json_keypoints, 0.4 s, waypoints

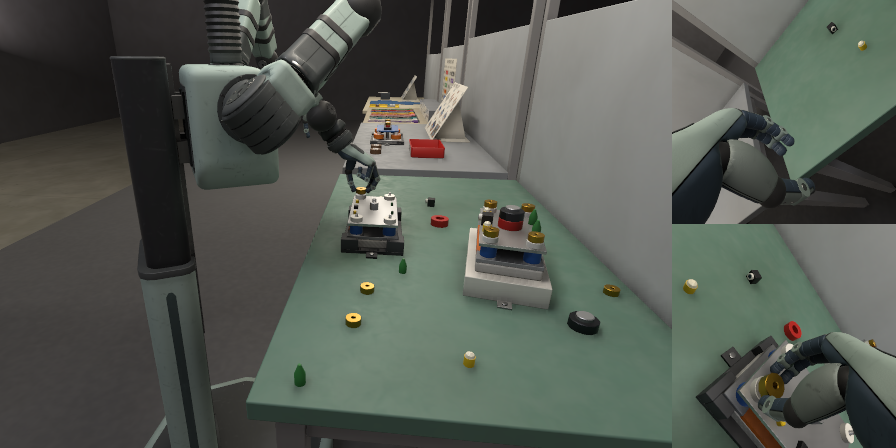R 359 9 944, 0 -1 -100, 93 -37 0, 22, tips 12 22 104, 20 57 105, 5 57 105, -8 36 46. L 374 389 1015, 0 -1 -100, -94 34 0, 37, tips 12 -15 105, 20 -64 105, 5 -64 105, -8 -34 55. Base. Camera -75 -910 1248, 35 86 -37, 93 -37 1
{"right": {"points": [359.7, 10.0, 1064.0, 339.7, 16.9, 944.0, 379.1, 1.0, 944.0], "thumb": [11.6, 22.1, 104.2], "index": [20.2, 57.0, 105.3], "middle": [5.3, 57.2, 104.7], "ring": [-8.3, 36.1, 46.4]}, "left": {"points": [374.0, 389.7, 1135.3, 347.6, 399.0, 1015.1, 401.3, 379.3, 1015.4], "thumb": [12.2, -14.5, 104.5], "index": [19.5, -64.3, 105.0], "middle": [4.8, -64.4, 105.4], "ring": [-8.3, -33.7, 55.0]}, "base": [0.0, 0.0, 0.000]}

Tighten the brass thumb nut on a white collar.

{"right": {"points": [358.8, 8.6, 1063.8, 333.8, -1.8, 943.9, 383.3, 17.7, 943.7], "thumb": [12.6, 16.0, 104.2], "index": [19.7, 62.4, 105.3], "middle": [5.3, 62.3, 105.5], "ring": [-8.3, 35.5, 51.1]}, "left": {"points": [373.0, 389.7, 1135.6, 346.6, 398.9, 1015.5, 400.4, 379.3, 1015.8], "thumb": [12.3, -14.2, 104.6], "index": [19.5, -64.4, 105.0], "ring": [-8.3, -33.7, 54.4]}}
